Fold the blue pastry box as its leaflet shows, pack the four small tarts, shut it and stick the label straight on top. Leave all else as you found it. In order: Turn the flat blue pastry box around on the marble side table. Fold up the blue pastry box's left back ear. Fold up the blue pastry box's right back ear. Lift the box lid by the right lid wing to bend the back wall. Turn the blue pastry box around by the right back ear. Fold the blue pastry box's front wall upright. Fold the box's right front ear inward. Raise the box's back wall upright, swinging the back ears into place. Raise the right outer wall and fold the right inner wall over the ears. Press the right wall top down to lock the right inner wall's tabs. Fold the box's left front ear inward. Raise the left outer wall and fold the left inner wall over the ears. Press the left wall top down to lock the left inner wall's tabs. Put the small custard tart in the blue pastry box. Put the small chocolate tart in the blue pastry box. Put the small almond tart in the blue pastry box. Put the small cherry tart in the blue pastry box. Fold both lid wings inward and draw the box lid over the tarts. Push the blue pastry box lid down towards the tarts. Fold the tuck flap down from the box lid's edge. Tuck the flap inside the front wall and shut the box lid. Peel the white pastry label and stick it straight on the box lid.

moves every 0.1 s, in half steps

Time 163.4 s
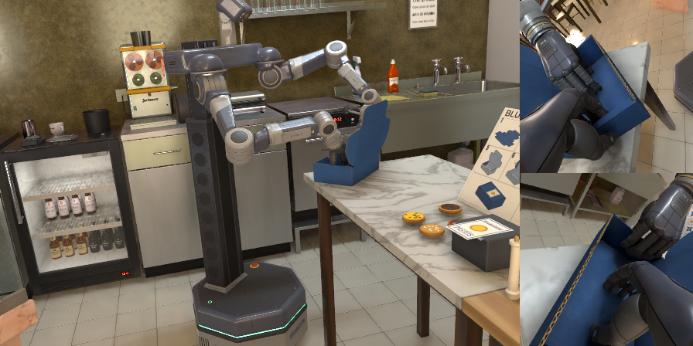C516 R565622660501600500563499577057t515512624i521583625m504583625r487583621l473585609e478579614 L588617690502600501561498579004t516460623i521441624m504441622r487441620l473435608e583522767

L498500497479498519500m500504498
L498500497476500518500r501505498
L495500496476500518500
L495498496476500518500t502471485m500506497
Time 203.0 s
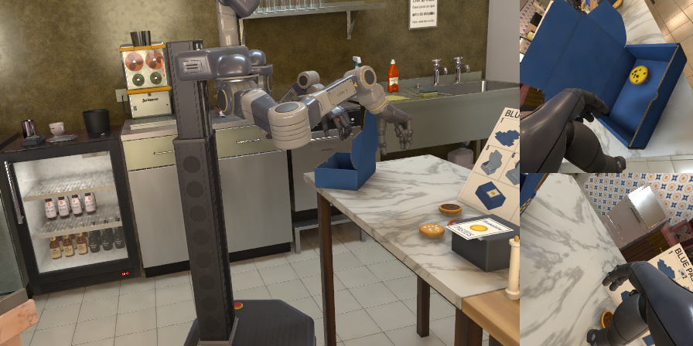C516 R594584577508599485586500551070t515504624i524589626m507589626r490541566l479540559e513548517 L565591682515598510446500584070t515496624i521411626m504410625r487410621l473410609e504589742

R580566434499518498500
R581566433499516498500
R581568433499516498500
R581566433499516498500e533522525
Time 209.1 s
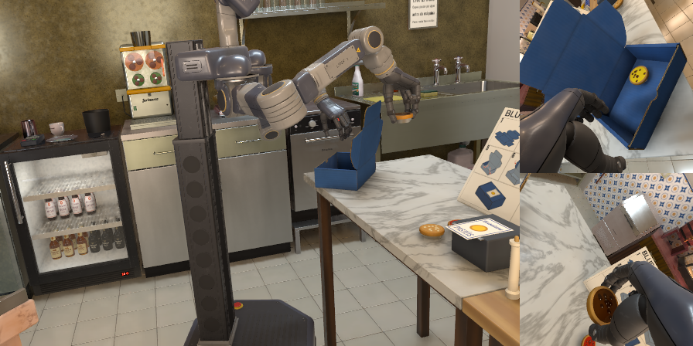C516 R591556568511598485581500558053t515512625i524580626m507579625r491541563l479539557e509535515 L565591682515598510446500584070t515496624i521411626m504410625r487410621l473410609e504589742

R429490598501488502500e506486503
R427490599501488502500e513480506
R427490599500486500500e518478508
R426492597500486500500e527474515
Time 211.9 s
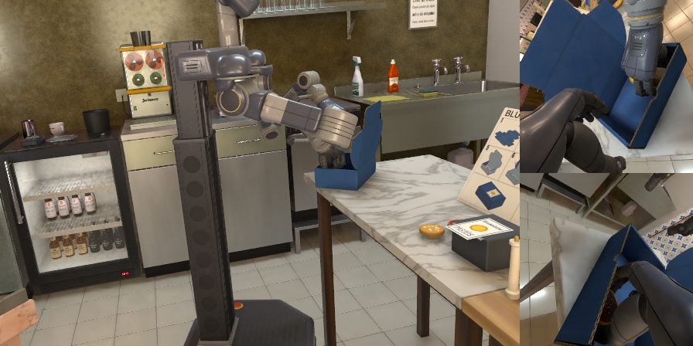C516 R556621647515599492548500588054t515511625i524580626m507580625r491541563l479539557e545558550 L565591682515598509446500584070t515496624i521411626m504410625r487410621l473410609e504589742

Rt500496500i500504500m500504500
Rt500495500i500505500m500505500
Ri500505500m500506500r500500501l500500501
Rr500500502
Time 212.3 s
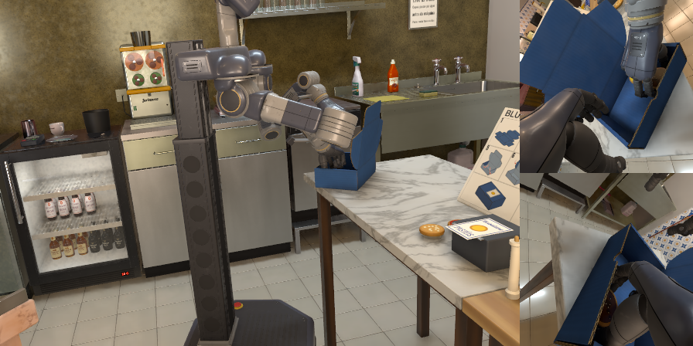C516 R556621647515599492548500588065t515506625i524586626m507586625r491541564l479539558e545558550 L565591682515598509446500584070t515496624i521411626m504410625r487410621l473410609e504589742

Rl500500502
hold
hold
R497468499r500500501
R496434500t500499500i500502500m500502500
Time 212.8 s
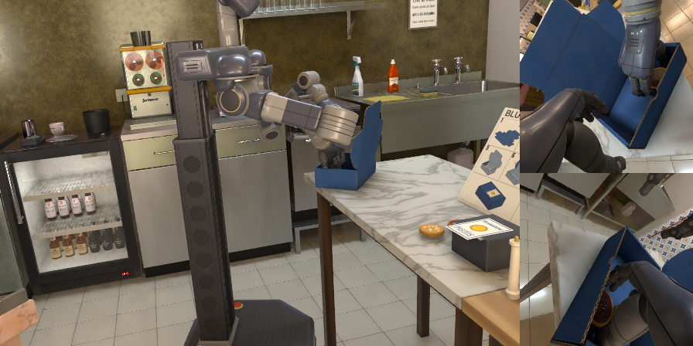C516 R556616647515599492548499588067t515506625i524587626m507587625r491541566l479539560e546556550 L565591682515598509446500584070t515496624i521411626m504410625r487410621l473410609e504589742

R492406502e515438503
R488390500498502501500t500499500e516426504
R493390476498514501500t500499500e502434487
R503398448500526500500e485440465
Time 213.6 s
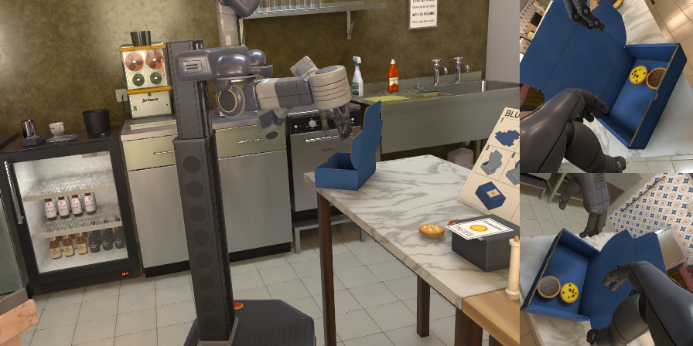C516 R557573627512599488574499567070t515504625i524589626m507589625r491541566l479539560e540530538 L565591682515598509446500584070t515496624i521411626m504410625r487410621l473410609e504589742

R514406423498536501500e455452457
R514410423498538501500e455456461
R514418420500538500500e462480469
R520436417500536500500e470508471
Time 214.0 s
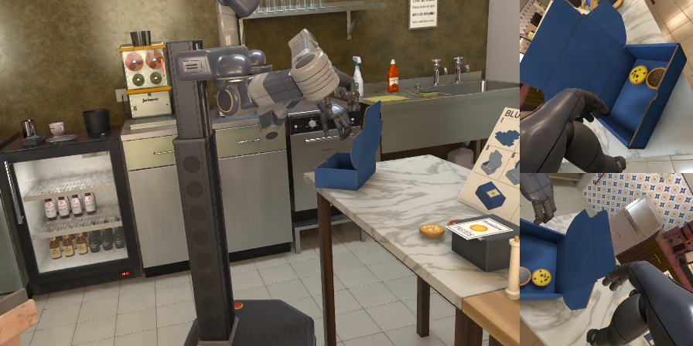C516 R560554610509598485589499545070t515504625i524589626m507589625r491541566l479539560e530522530 L565591682515598509446500584070t515496624i521411626m504410625r487410621l473410609e504589742

R530488411498536501500
R540540404498538501500
R543562402500538500500
R541564403500536500500e443544461
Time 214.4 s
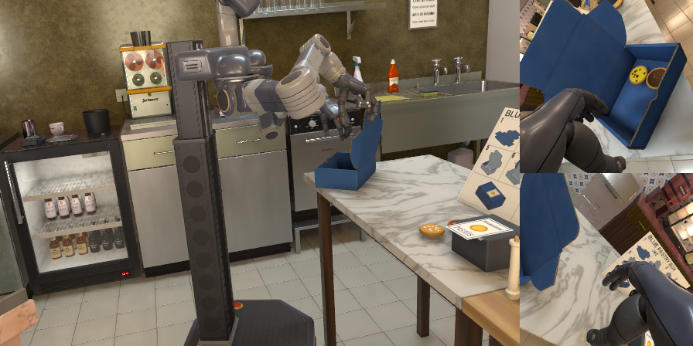C516 R569562589503599483598500518070t515504625i524589626m507589625r491541566l479539560e520530521 L565591682515598509446500584070t515496624i521411626m504410625r487410621l473410609e504589742

R541562406499536498500e447538468
R541562406499536498500e453538474
R541564406499536498500e457538481
R542564405499536498500e464534486
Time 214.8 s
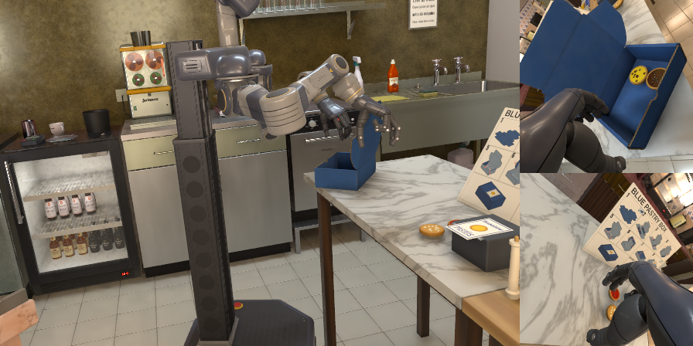C516 R578576568498599483600500491070t515504625i524589626m507589625r491541566l479539560e510538515 L565591682515598509446500584070t515496624i521411626m504410625r487410621l473410609e504589742

R542562405499536498500
R540562404499536498500
R541562406499536498500
R542562405500536500500e499526503
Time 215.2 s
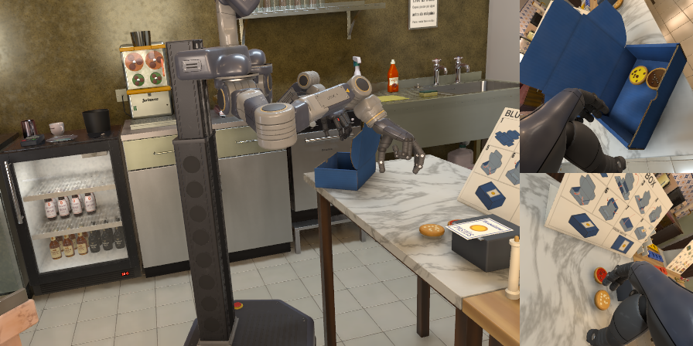C516 R587590546493599484593500464070t515504625i524589626m507589625r491541566l479539560e505546514 L565591682515598509446500584070t515496624i521411626m504410625r487410621l473410609e503589742

R542562405500536500500e507522505
R542562405499536498500e511526507
R542562405499536498500e521528513
R537558412499534498500e527522515
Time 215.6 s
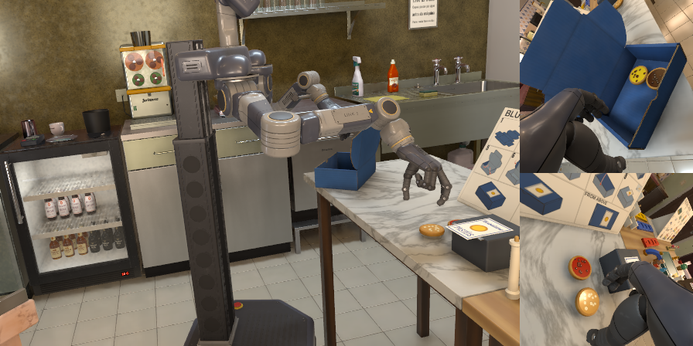C516 R596604525489599487580501440070t515504625i524589626m507589625r491541566l479539560e507552516 L565591682515598510446500584070t515496624i521411626m504410625r487410621l473410609e504589742

R523536448499522498500e520516511
R509510483
hold
hold
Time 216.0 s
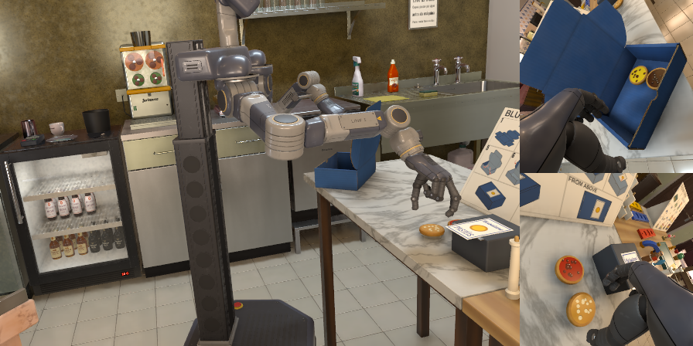C516 R598607521489599487576500435070t515504625i524589626m507589625r491541566l479539560e510553517 L565591682515598510446500584070t515496624i521411626m504410625r487410621l473410609e504590742

hold
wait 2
R499500503
hold
R498498501
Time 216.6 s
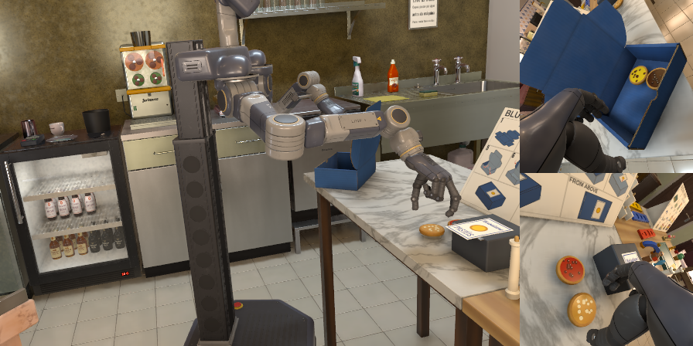C516 R599607521489599487576500435070t515504625i524589626m507589625r491541566l479539560e510554517 L565591682515598510446500584070t515496624i521411626m504410625r487410621l473410609e504590742

hold
hold
R499530503
R501558502i500501500
R501554502t500502500i499500500m500499500r500500499l500500499
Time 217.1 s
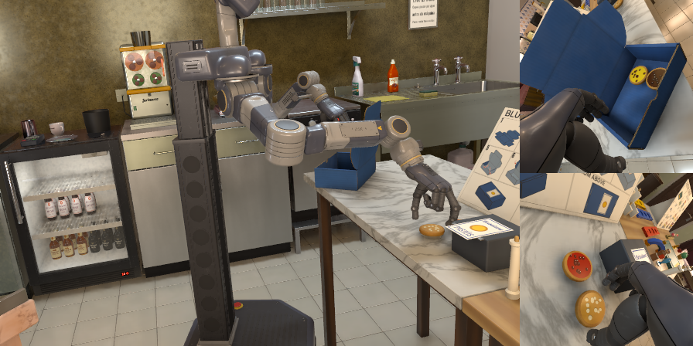C516 R599615521489599487576500435070t515504625i524590626m507589625r491541566l479539560e510557518 L565591682515598510446500584070t515496624i521411626m504410625r487410621l473410609e504590742

R498538501t500501500i500499500r499500500l500499500e503514505
R497530502t500502500i499500500r500500499l500500499
R498526501i500499500m500499500r500500499
R498516501i500500499r500499500l501500500
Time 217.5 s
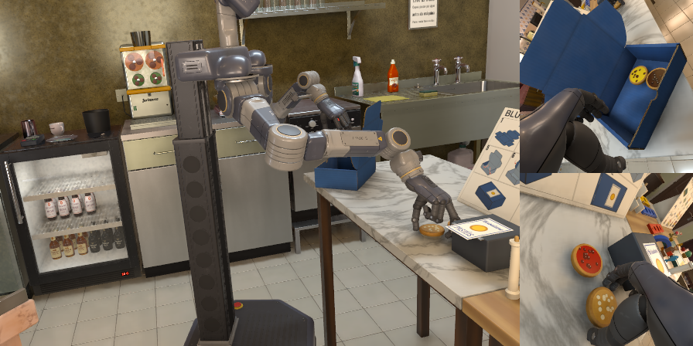C516 R599622521489599487576500435067t515506625i523589626m507588625r490540565l478539559e510560519 L565591682515598510446500584070t515496624i521411626m504410625r487410621l473410609e504590742

Rt500499500i500499500r500500501
hold
Rt500503500i500495500m500496500
Rt500504500m500495500
Rt500504500i500496500m500495500
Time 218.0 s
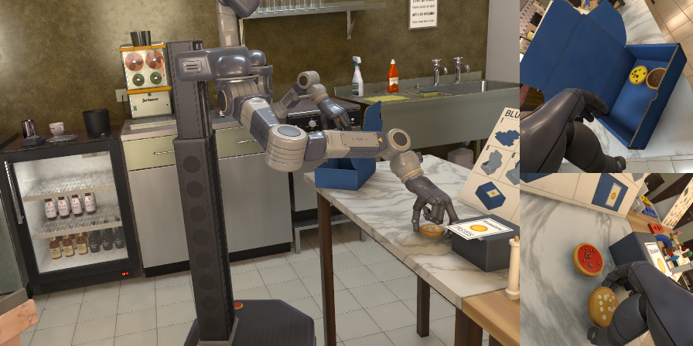C516 R599622521489599487576500435062t515508625i523585625m507585625r490540566l479539559e510561519 L565591682515598510446500584070t515496624i521411626m504410625r487410621l473410609e504590742

Rt500504500i500495500m500495500
Rt500504500i500495500m500495500
Rt500504500i500495500m500495500
Rt500499500i500495500m499500500
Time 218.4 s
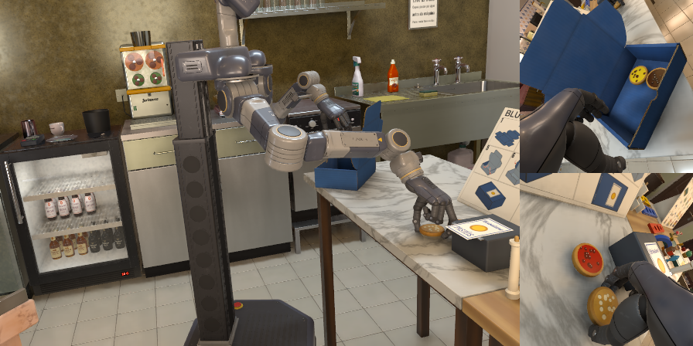C516 R599622521489599487576500435054t515510625i523579625m507579625r490540566l479539559e510561519 L565591682515598510446500584070t515496624i521411626m504410625r487410621l473410609e504590742

Rt500502500i500499500m499500500r500500499
Ri500501500r500500498l500500499
Rt500504500i500501500m500499500
Rl500500498
Ri500499500r500500499
Rt500502500
Rm500498500
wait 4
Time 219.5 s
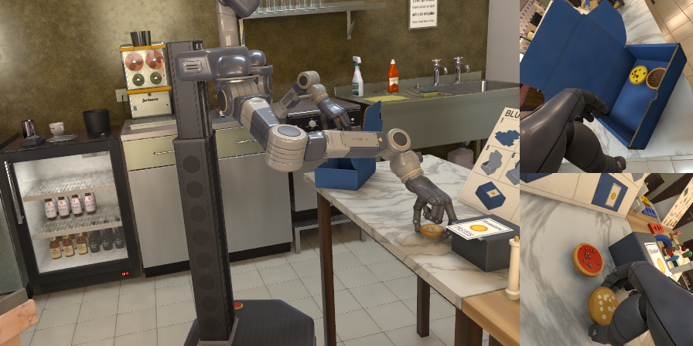C516 R599622521489599487576500435054t515511625i524580625m506579626r490540564l479539557e510561519 L565591682515598510446500584070t515496624i521411626m504410625r487410621l473410609e504590742

R497472499 L499500505
R497442502 L498500513
R487418510500494500500e491458484 L497498515
R477400520500488500500e485450481 L499498514
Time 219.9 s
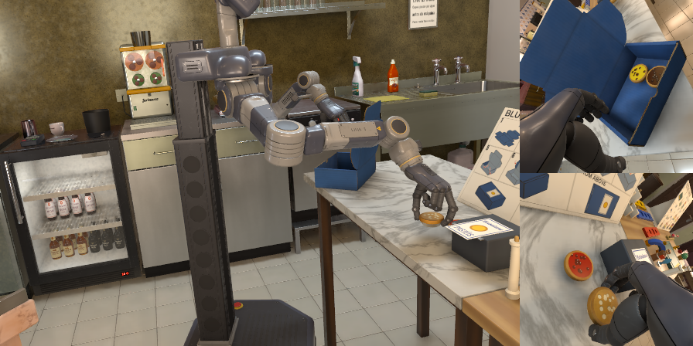C516 R598612522489599487577500436054t515511625i524580625m506579626r490540564l479539557e509556517 L565591684515598510446500584070t515496624i521411626m504410625r487410621l473410609e502590742

R463394532500480500500e472450479 L499500514
R451394544500474500500e459452477 L499500514
R446394547500472500500e462454482 L499498514
R447396549500470500500e462454485 L499498514
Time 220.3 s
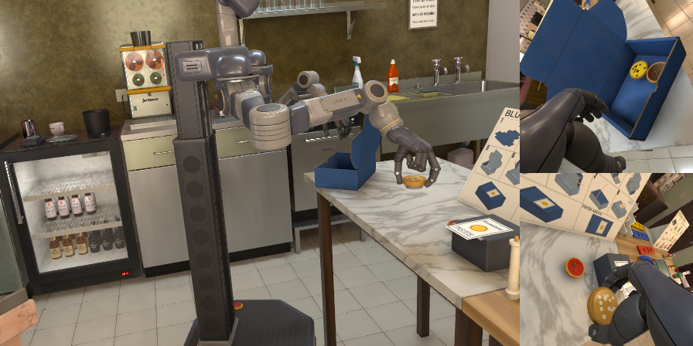C516 R589588530492599485587499451053t515511625i524580625m506579626r490540564l479539557e501545512 L565591687515598509446500584070t515496624i521411626m504410625r487410621l473410609e501590742

R447396549501470502500e469452490 L499500514
R445396550501470502500e470454492 L499500514
R445394550501470502500e472456495 L499500514e491496505
R448400555501470502500e483456498 L499500514
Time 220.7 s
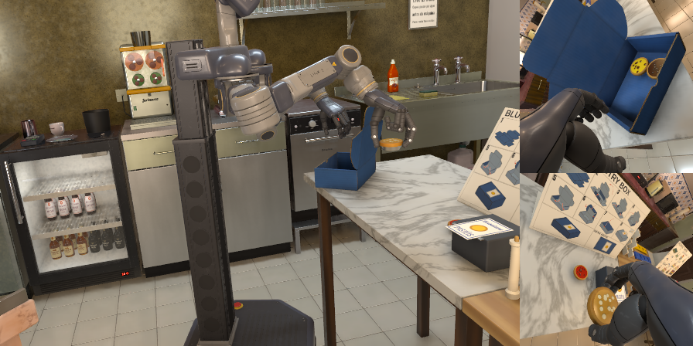C516 R577565541496598483596499472053t515511625i524580625m506579626r490540564l479539557e493535510 L565591690515598509446500584070t515496624i521411626m504410625r487410621l473410609e498589743

R461436582501468502500e509466504 L499500514
R476472611500468500500e539480508 L499498514
R481488624500470500500i500498500e558480513 L501500513
R482490626501470502500e569474520 L501500513
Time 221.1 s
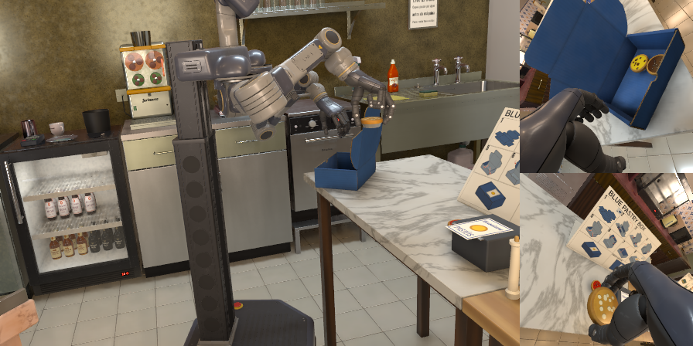C516 R571556563500598482600499496053t515511625i524579625m506579626r490540564l479539557e500528512 L565591693515598509446500584070t515496624i521411626m504410625r487410621l473410609e497589743

R479492625501470502500i500499500e586488529 L499498514
R479492625502472499500t500503500e599500540 L497498515
R481492624502472499500 L499500514
R481490624501470502500 L499500514
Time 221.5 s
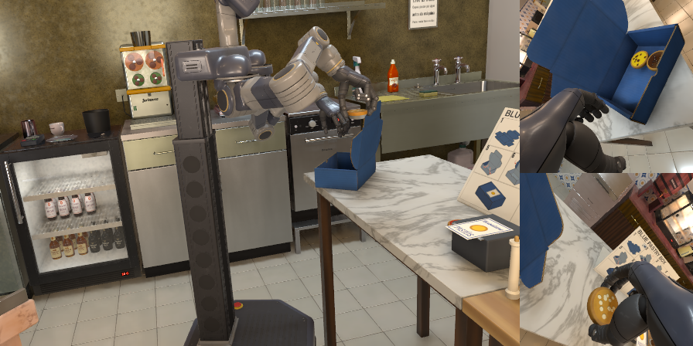C516 R567555591504598482598499518053t515511625i524579626m506579626r490540564l479539557e520525521 L566591696515598509446500584070t515496624i521411626m504410625r487410621l473410609e495589743

R478492623501470502500 L499498514
R478492623500470500500e579468577 L498498513
R480490622502470499500e568466583 L498498513
R480492622502470499500e562472589 L498498513
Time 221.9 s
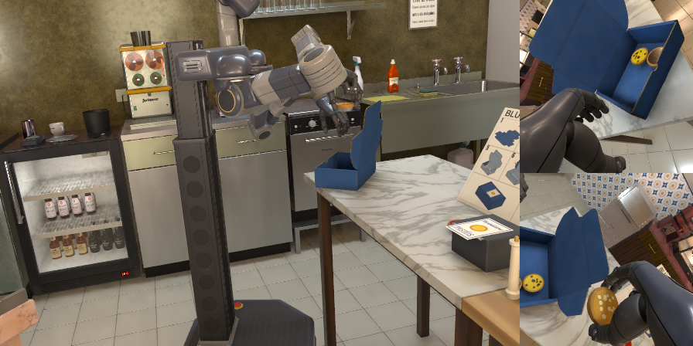C516 R563553618507598483591500540053t515511625i524579626m506579626r490540564l479539557e538518539 L566591699515598509446500584070t515496624i521411626m504410625r487410621l473410609e494589743

R480492622502470499500e557480596 L500500512
R484500617503470501500e548490592 L500500512
R506540587501470502500e535522558 L498498513
R528584553500470500500e526560517 L498498513
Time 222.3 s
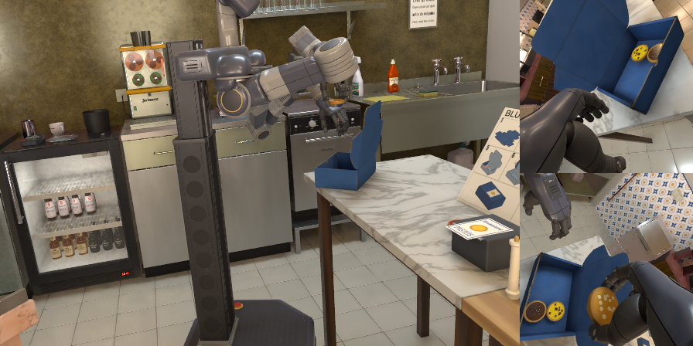C516 R561556643510598485580501560053t515512625i524579626m506579626r490540564l479539557e548516557 L566591702515598509446500584070t515496624i521411626m504410625r487410621l473410609e493589743

R541606536502470499500e518574503 L499498510
R542612534502470499500e513574499 L500498509
R543612535502470499500e510574501 L500500512
R541610536502470499500e507576505 L498500513e498502501
